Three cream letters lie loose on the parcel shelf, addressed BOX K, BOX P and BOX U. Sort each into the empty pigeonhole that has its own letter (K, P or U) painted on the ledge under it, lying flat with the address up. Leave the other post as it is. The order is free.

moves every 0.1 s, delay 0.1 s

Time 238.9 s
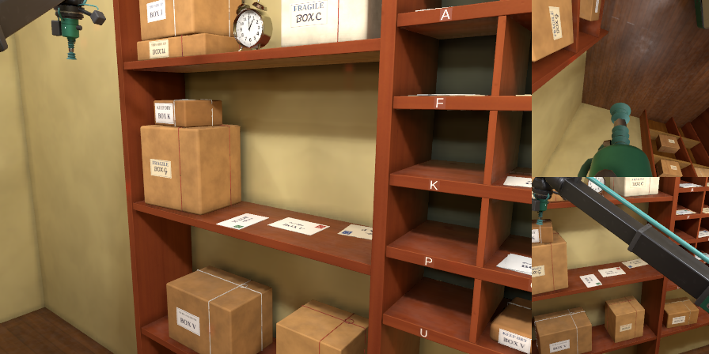C511 R378475533490599513485511402040e383438504

hold
R507507499505500499500
R518519498512501497500
R529530497517501496500
R536537496519501495500
R538539497519501494500
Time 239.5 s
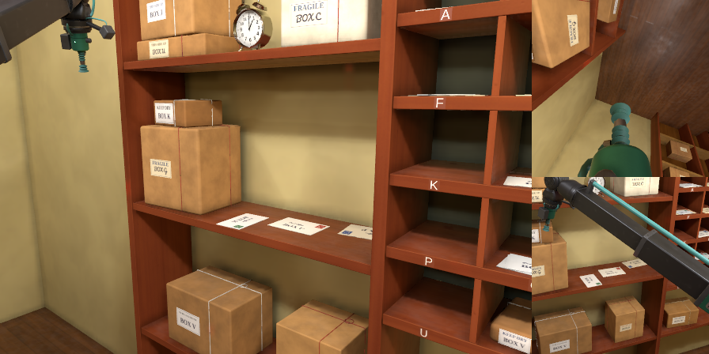C511 R388484532495595531485530406040e388446496

R538539498519502494500
R539540498518502494500
R539539498516501493500
R540540498514501493500
R540539499512501493500
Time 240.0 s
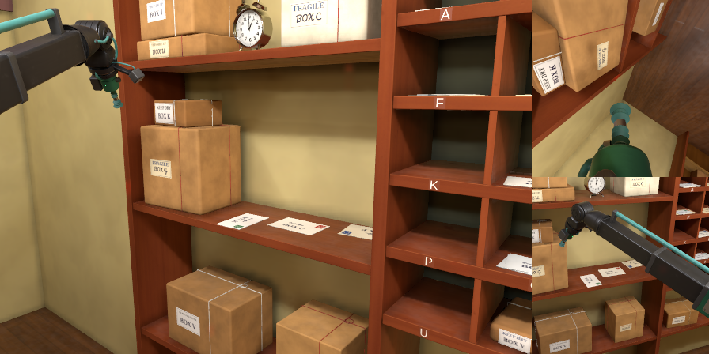C511 R409506531506580560488560421040e402472480

R539539499509501494500
R538539499506501495500
R539540500504501495500
R540540500501501495500
R539539500498501497500
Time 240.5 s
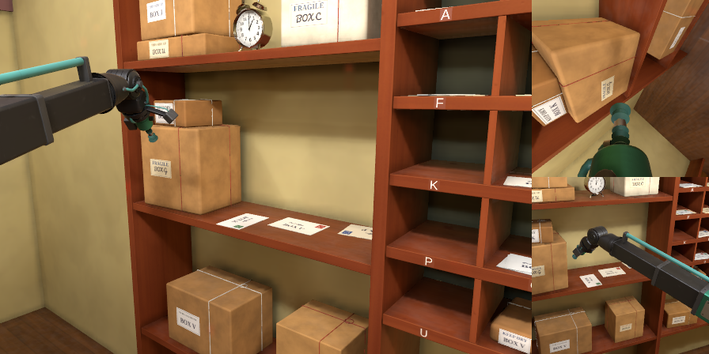C511 R430528531514570570493571430040e416496474

R539540500495501498500
R541540500492501498500
R540539500490501499500
R539539501488501501500
R540539501485500502500
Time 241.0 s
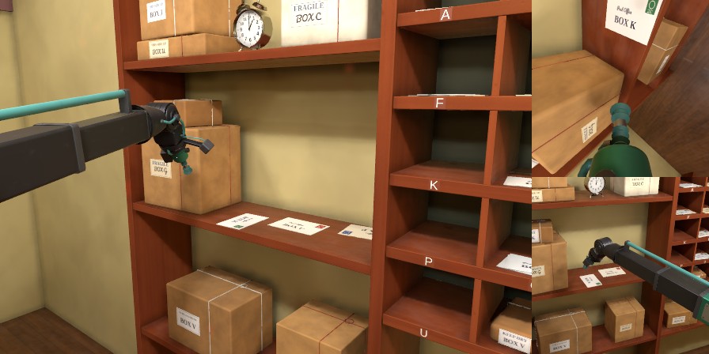C511 R451549532517578560494562421040e434513478

R540539501483500503500
R539538501482500504500
R536536502482500504500
R533531502483500504500
R521520501489501503500
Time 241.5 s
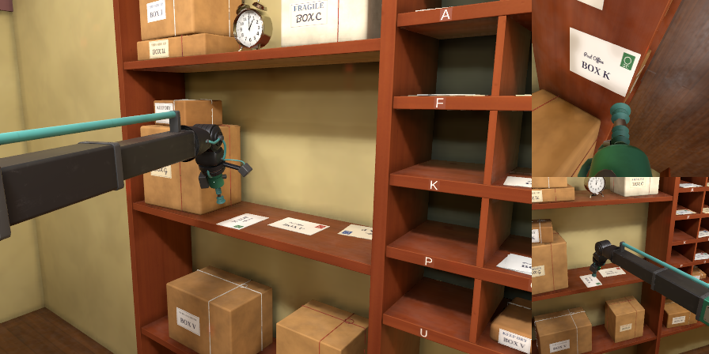C511 R472570533512594533492534406040e455524492

R509508500495500502500
R501501499
R500499499500500500500
hold
R501506502496500502500
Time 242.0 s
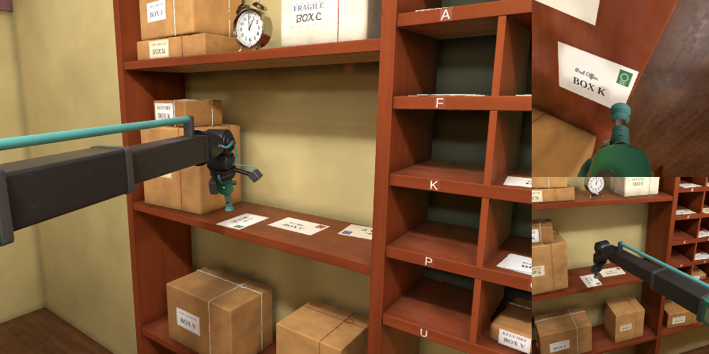C511 R476573533510596525491526404040e462527498

R502515505489500505500
R503522508484500506500
R503524508483500507460
R502521505487500505500
R501519502
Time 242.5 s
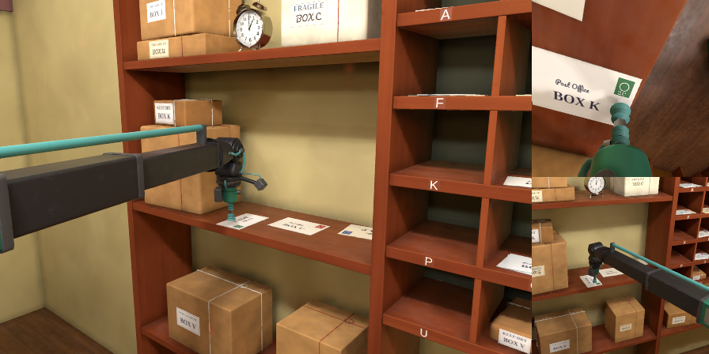C511 R477583536501600503489503401040e467533510

R500512500
hold
R500501499500500501500
R500501500
hold
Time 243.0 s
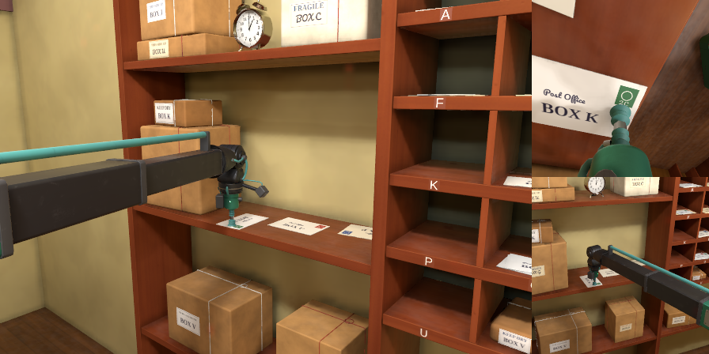C511 R477587536500600500490500401000e468538513

R500495500
R500487500
R506478489505500497500
R516474471511501494500
R522474458516502492500
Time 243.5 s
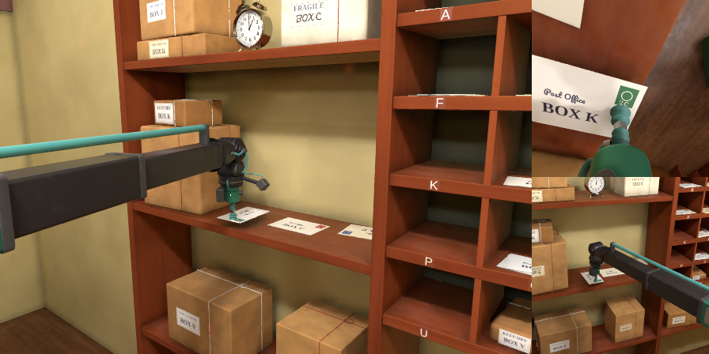C511 R479580533503600505489505401000e468533510

R525477454517502490500
R526480455517502490500
R526481455516503490500
R527482454516505490500
R527483453516506490500
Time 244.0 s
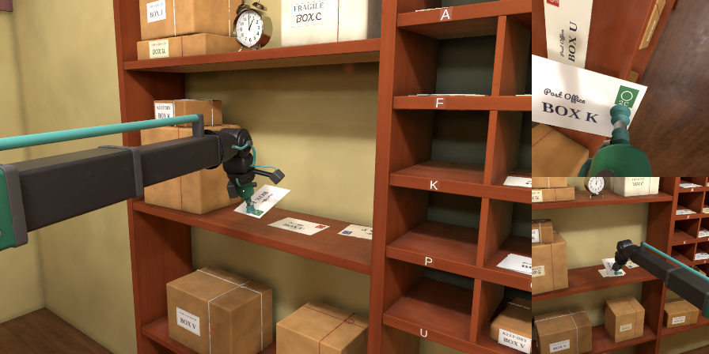C511 R493568509520592534488537408000e472525474

R527484454515506491500
R528484454514507492500
R529484454513507493500
R529484454511508494500
R528484455509508495500
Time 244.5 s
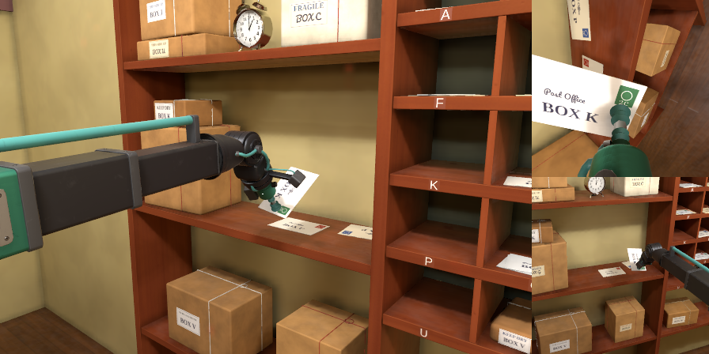C511 R509560484538576553485562423000e476524441

R527484456508507496500
R529483454506507497500
R530484454505507498500
R530484456503506499500
R530484458502504500500
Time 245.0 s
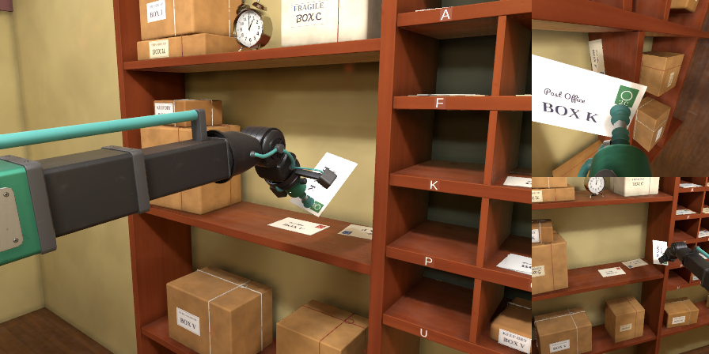C511 R525551459549566556479572434000e483521416

R532483458501503500500
R535482458499502500500
R538482464497500501500
R541481470495498501500
R546481480492496502500
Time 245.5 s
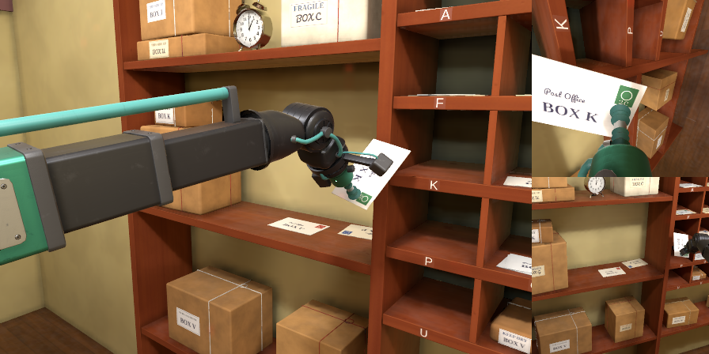C511 R544541438550568554476570433000e498513398

R549480493490493502500
R552481507488490502500
R551486517486489503500
R548492525486489503500
R543500529489489504500
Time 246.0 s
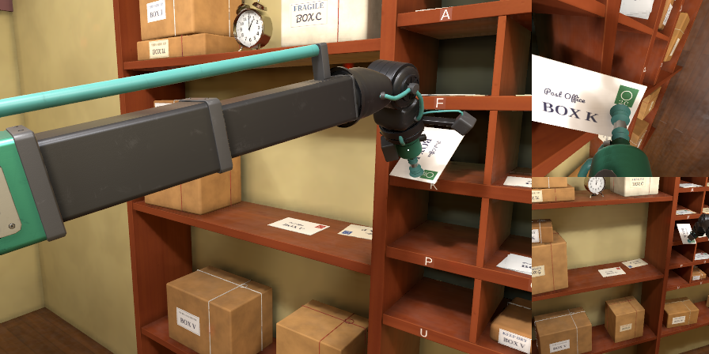C511 R571532440539580545486553417000e528499403

R533504527493492503500
R521505520
R510504512
R505503507500500500530
R502502504
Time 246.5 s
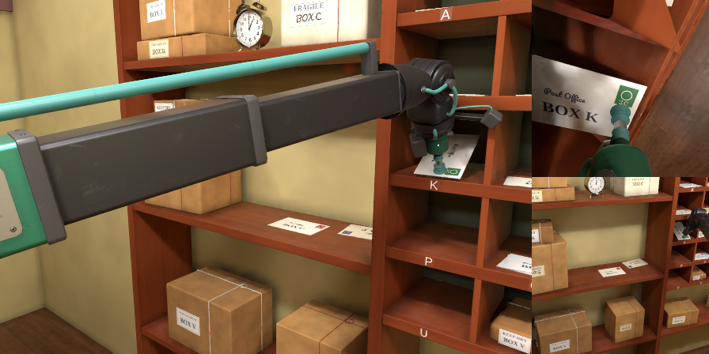C511 R584534451533585541492545411000e547497417

hold
R500500500
hold
hold
hold
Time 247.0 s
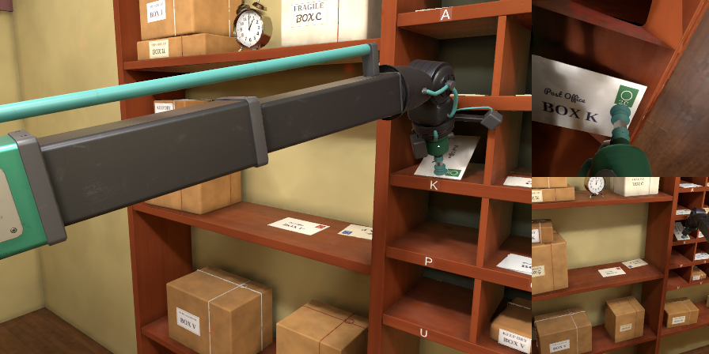C511 R584534452533585540492545411000e548497418

hold
hold
hold
R499497499
R497494497
R493492491
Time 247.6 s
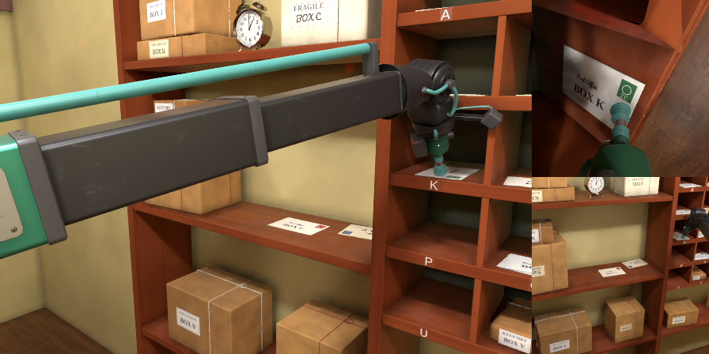C511 R584533451533585540492545411040e548497418

R487493488
R474495492502501497500
R461499499504503494500
R453505508506504493500
R451512516507505494500
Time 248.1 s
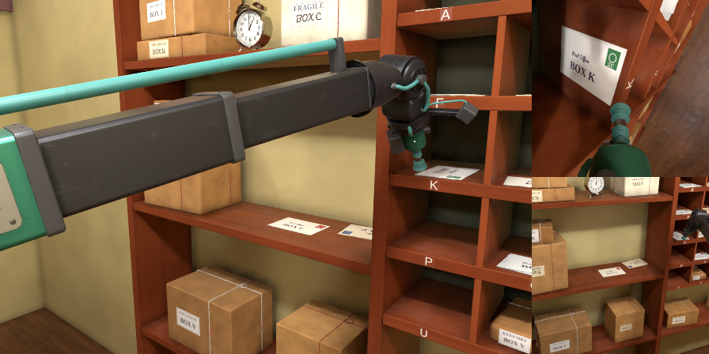C511 R570531448539582543492549413040e535496413

R454519525508506495500
R460522530507506497500
R467525536507506499500
R476526541506505502500
R485528545505505505500
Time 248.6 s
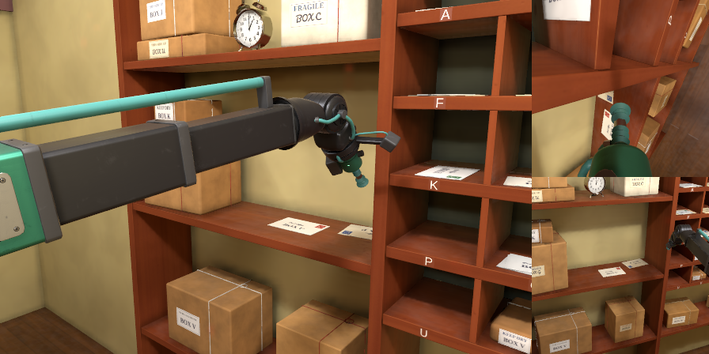C511 R548543464548573549486561422040e508509421

R493528546502505507500
R498527548500505509500
R503527549498505511500
R506527548495505512500
R509527547493505514500
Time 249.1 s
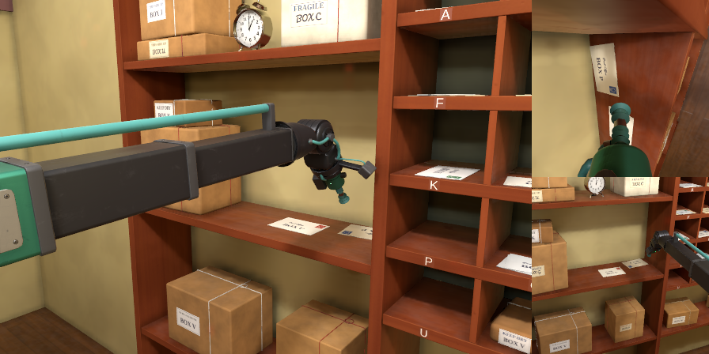C511 R546557490541580544469558424040e509520447

R510526549491505515500
R512524548489504515500
R511521541489503513500
R509517533490502512500
R505509518494501507500
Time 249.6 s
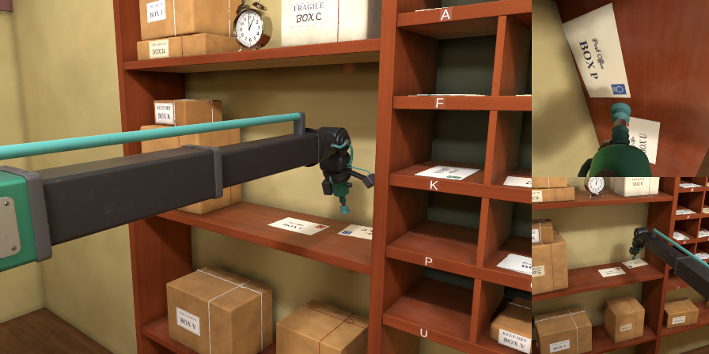C511 R551571514521594525451532419040e524525480

hold
R499499499
R500499499500500500500
R501502500499500501500
R502511502495500505500
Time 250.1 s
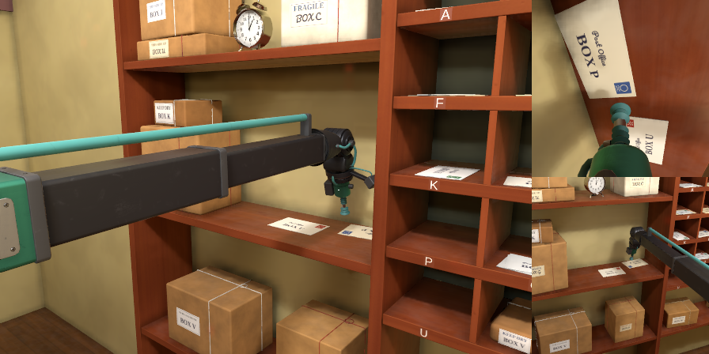C511 R552572517517596521450527418040e528526487

R504521504490500508500
R505526506488500510500
R505525505488500510460
R503521502492500506500
R501517500
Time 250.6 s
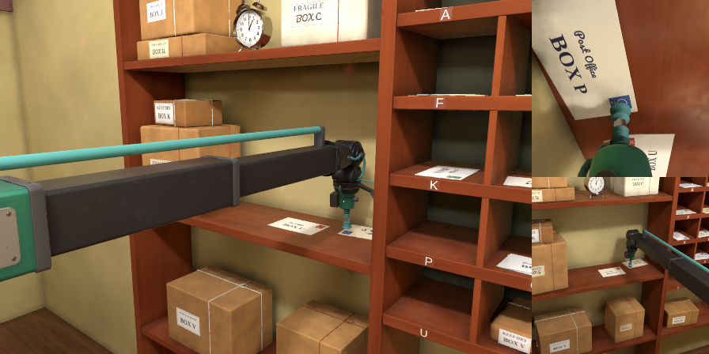C511 R554583520503600503447504415040e536534497

R499509500
hold
R500501500
hold
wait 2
R500492500
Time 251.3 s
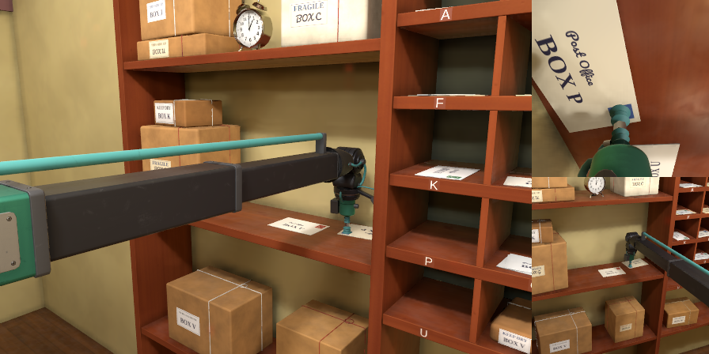C511 R554587519502600503447503415000e537538499

R498483498501500499500
R485479488506498495500
R470481477511496489500
R462487467512495486500
R461491462512494486500
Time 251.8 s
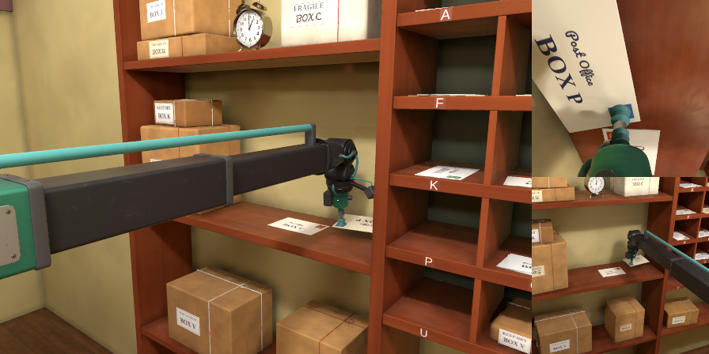C511 R547579515510599511450515414000e527532489

R462494459511493486500
R464495457510492486500
R468497456508491485500
R473498453507491485500
R479498449505490485500
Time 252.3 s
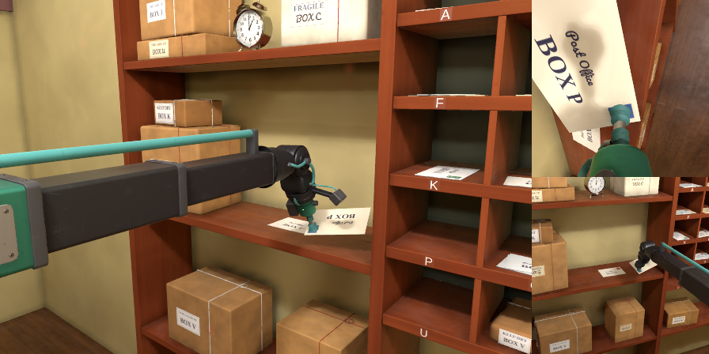C511 R528576492532589533470543415000e497533456

R486498447502488485500
R495499446500488485500
R503499444498488486500
R511499447496487487500
R519499448494487487500
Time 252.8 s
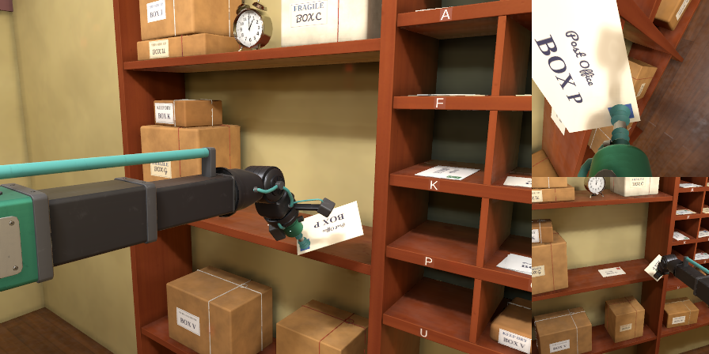C511 R522575463546576545502550413000e484537422

R526499452492487489500
R532499455491487490500
R538498460490486491500
R543497464489486492500
R548495474489486493500
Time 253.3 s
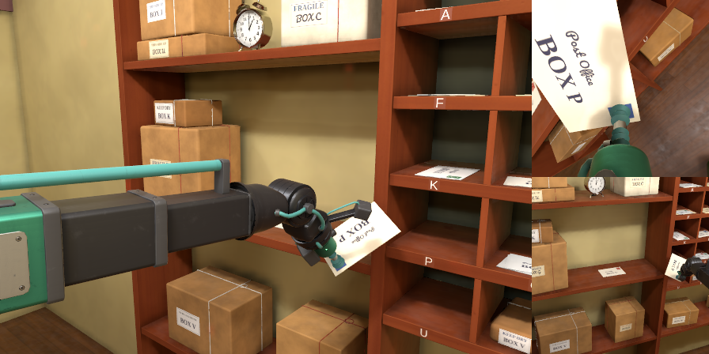C511 R537574437550573547534534412000e495538398

R552494485489485494500
R554493498488485496500
R555492508488485497500
R553492518488484498500
R549493523489484499500
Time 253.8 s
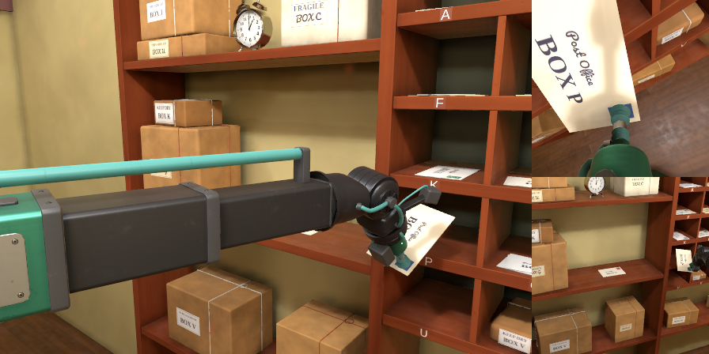C511 R565571432544578545560512421000e523533397

R543498525490485501500
R537503526491487501500
R526505521495492500500
R515505516498497500500
R507503509
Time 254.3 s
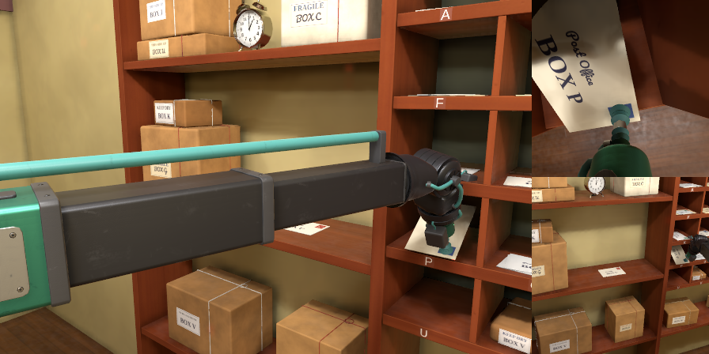C511 R586570444534585541577500436000e550530412

R504502505500500500530
R502502503
hold
R500500500
hold
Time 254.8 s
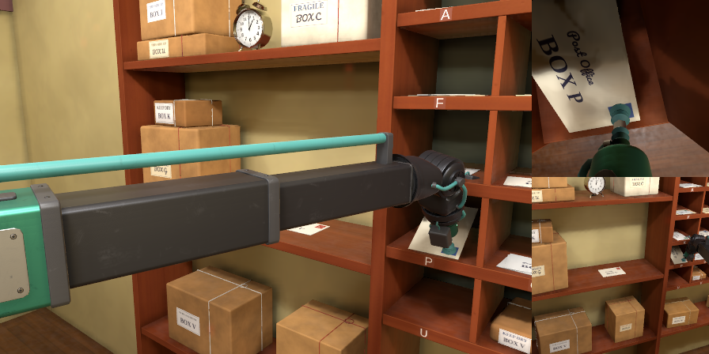C511 R589572448533585540578500437040e552531415

hold
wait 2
R499497499
R497494497
R493493491
R486493488
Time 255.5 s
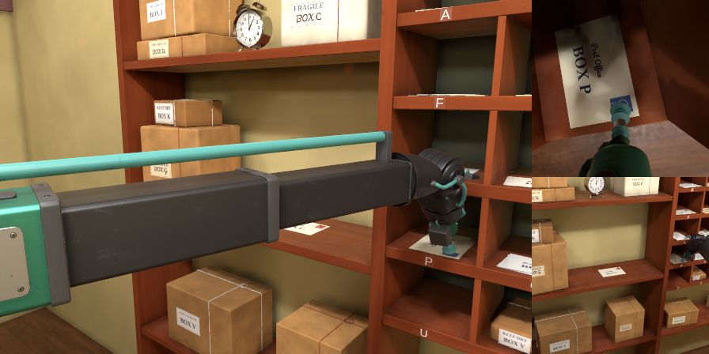C511 R589570447533585540578500437040e552529414

R470493494501499496500
R455494505502498492500
R448497514502497489500
R448499521502496488500
R451501527502494489500
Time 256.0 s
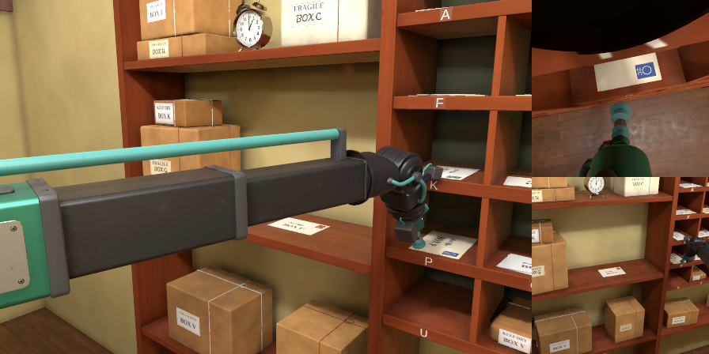C511 R571567447540581543579493439040e531529411

R455501532501493490500
R460502538499493492500
R467503543498493494500
R473504548496492496500
R478504552494492498500
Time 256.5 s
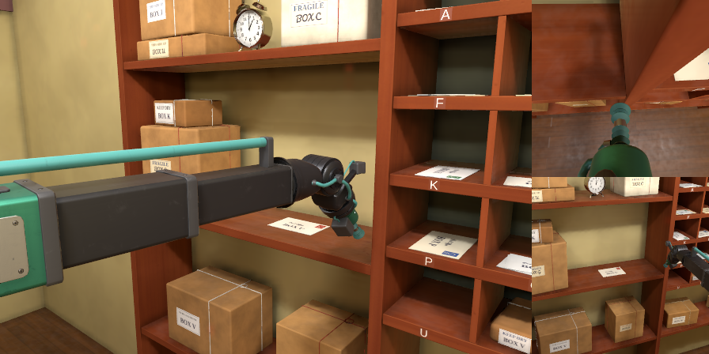C511 R547568465548573549583479449040e506533424

R484503553492492501500
R486503555491491504500
R489504554489492507500
R490504554488492508500
R491503555487493510500
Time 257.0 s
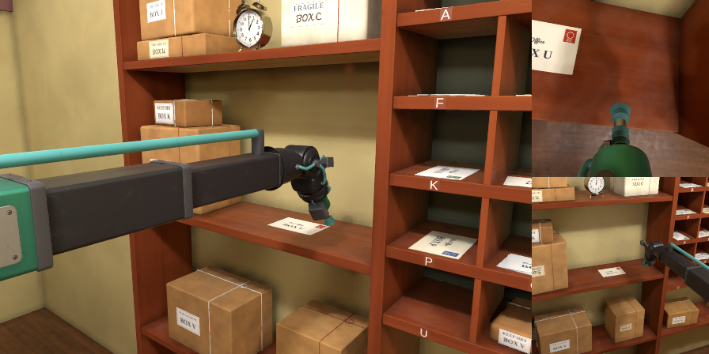C511 R538570494538582544591476466040e504531453

R492503554486494511500
R493502550486495511500
R494502543488496510500
R496501527493497506500
hold
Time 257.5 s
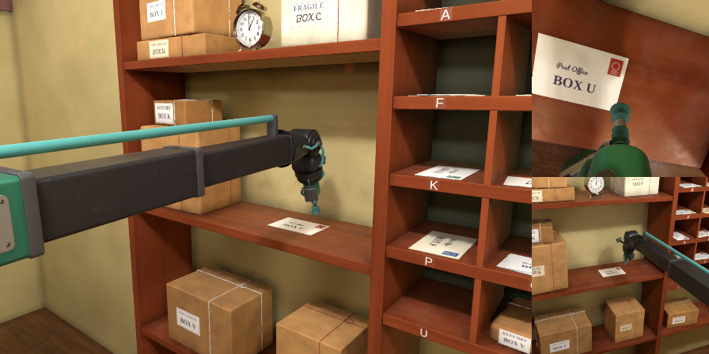C511 R533572522518595524597487481040e510526489

hold
R500500499
R501502501499500501500
R502511503494500505500
R503521504488500509500
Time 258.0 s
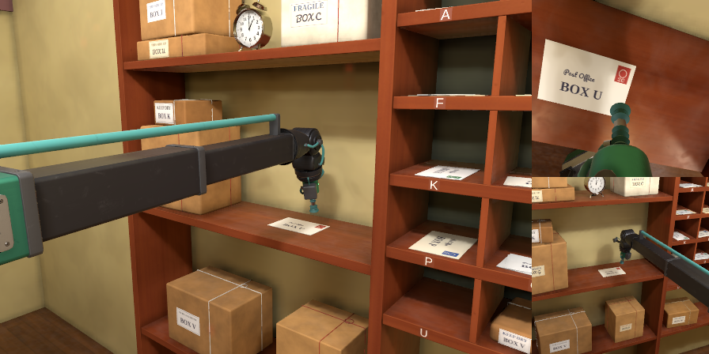C511 R532572524515596522598489482040e511526492

R504526506485500510500
R504526506486500510460
R502522503491500506500
R501516500
R499508499
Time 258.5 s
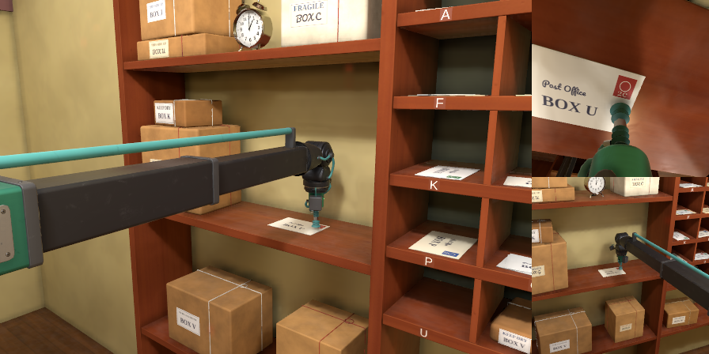C511 R534585526500600500599500484040e520536505

R500503500500500500500
hold
hold
R500501500
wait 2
R500492500
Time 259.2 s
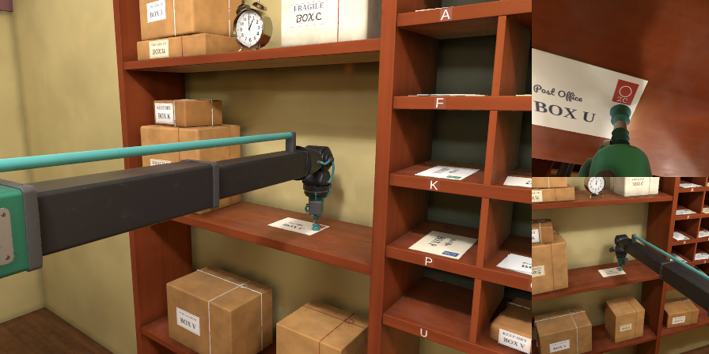C511 R534587526500600500599500484000e520538506

R500483497501501500500
R499478482506504496500
R498479464512506493500
R498484451515508491500
R499490447515510491500
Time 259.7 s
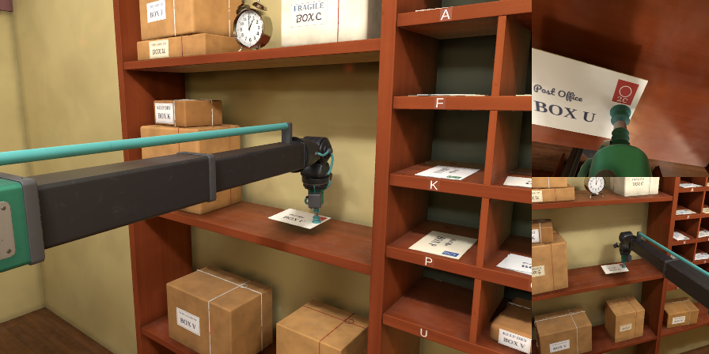C511 R534580521504600506598497480000e517531494

R499496446514511492500
R500501444513511493500
R501507444513512494500
R502512446513513495500
R503515447513514496500
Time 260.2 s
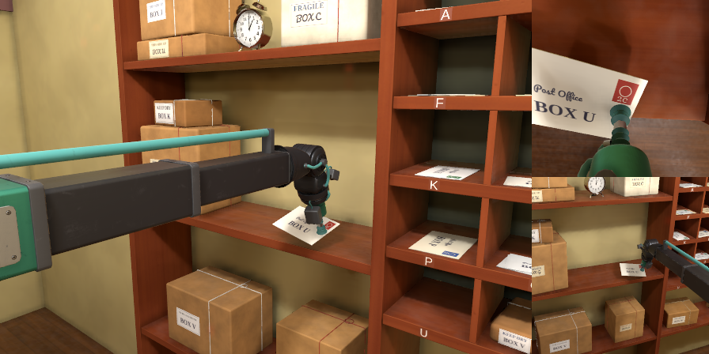C511 R534577488523592531590492457000e507533454

R504516448512514497500
R505519448511515499500
R506520448511516500500
R508521448511516501500
R510521449511516502500
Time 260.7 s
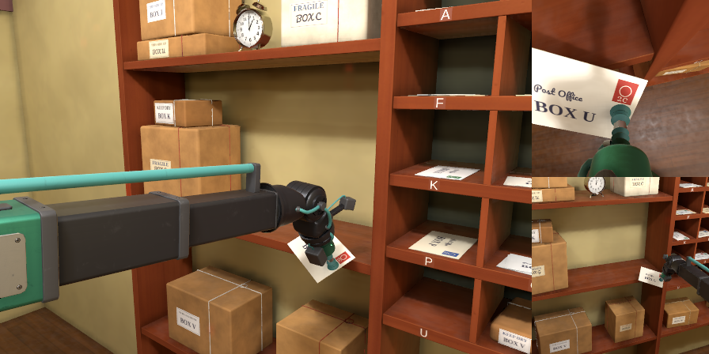C511 R537587460537582543575501433000e501545422

R513522452510515504500
R516523452509515505500
R521523455509516506500
R527523457509516508500
R534522467508515509500
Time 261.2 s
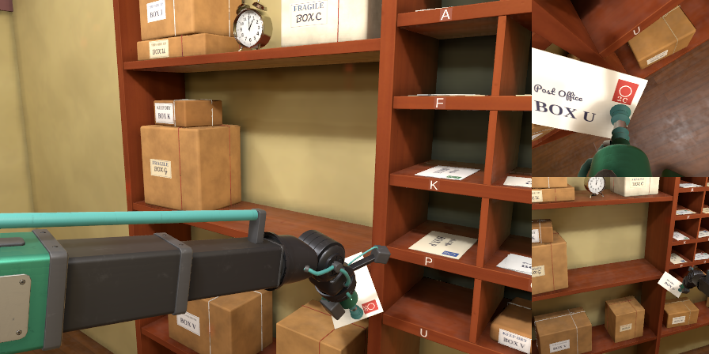C511 R545599433544577546551521416000e504558396

R540519477507514509500
R545514494506514510500
R547508512506515512500
R542501530505515513500
R532498542504513513500
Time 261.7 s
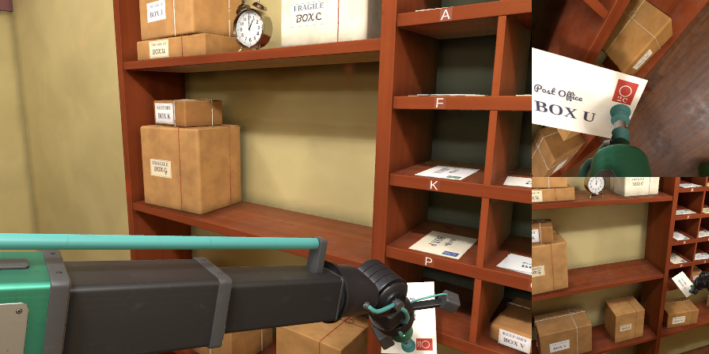C511 R567608426542579544521539410000e526565392

R527499549503513513500
R523502547502511513500
R519504535501507508500
R513504520
R507503510
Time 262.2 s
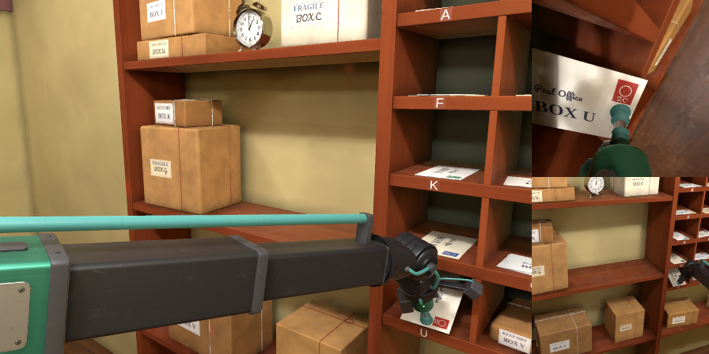C511 R581608449533586540492544411000e545563416

R504502506500500500530
hold
hold
hold
hold
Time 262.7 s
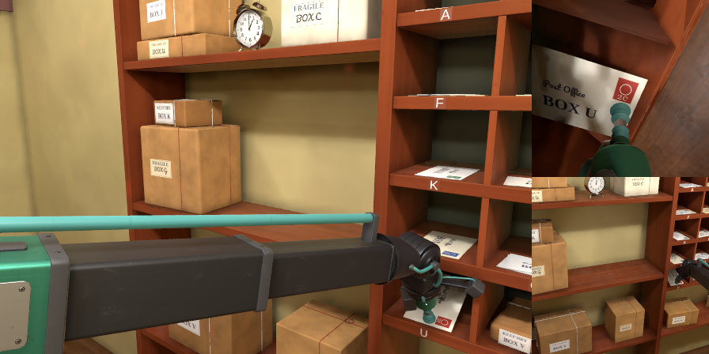C511 R583609452533586540492544411040e547564419

hold
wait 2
R500497499
R498495497
R493493492
R487492485
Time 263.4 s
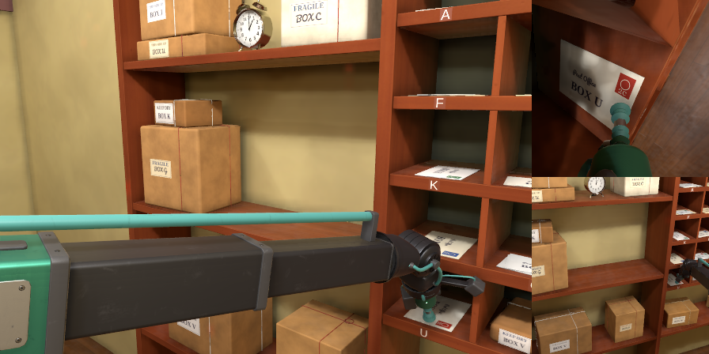C511 R583608451533586540492544411040e547563418

R480492476500501495500
R474491469501502490500
R471491466501502488500
R470492464500503487500
R473493467499503489500
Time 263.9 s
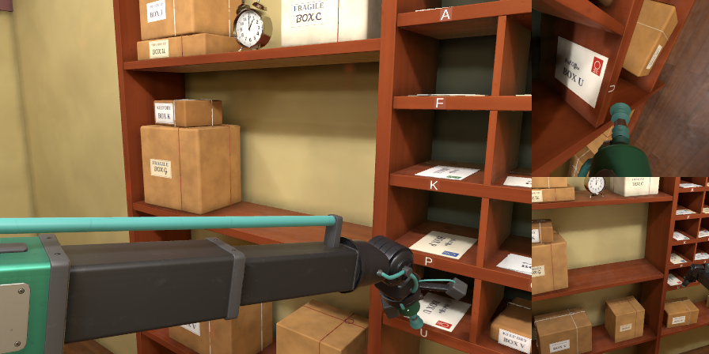C511 R571603436545580540496546411040e531561405

R477494473499502491500
R488496485500501495500
hold
hold
hold
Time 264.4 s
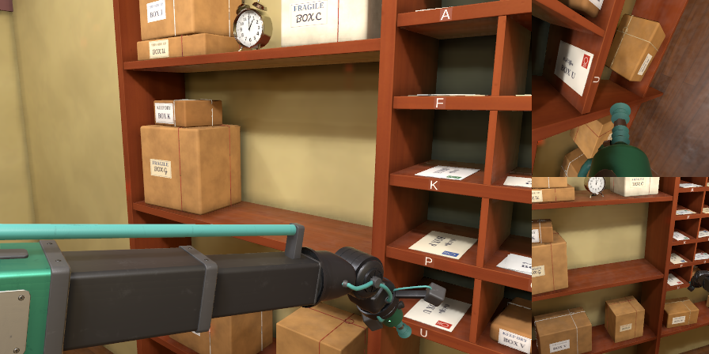C511 R563601426555574538499546411040e516561394

hold
hold
hold
hold
hold
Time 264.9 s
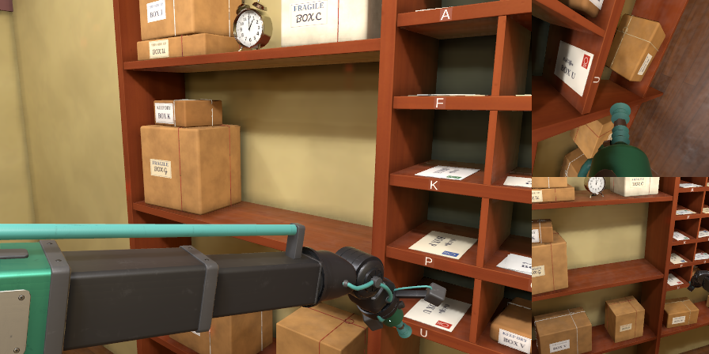C511 R563601426555575538499546411040e516561394

hold
hold
hold
hold
hold
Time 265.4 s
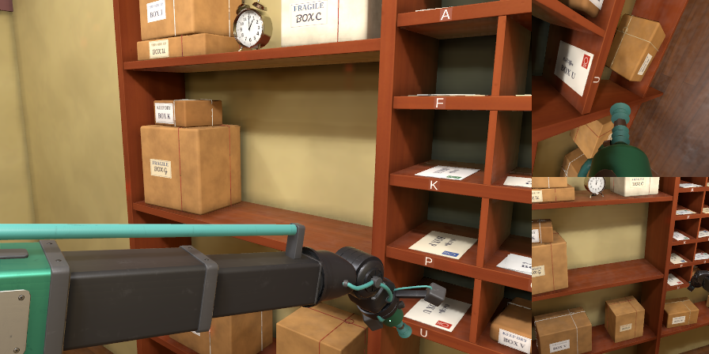C511 R563601426555575538499546411040e516561394

done
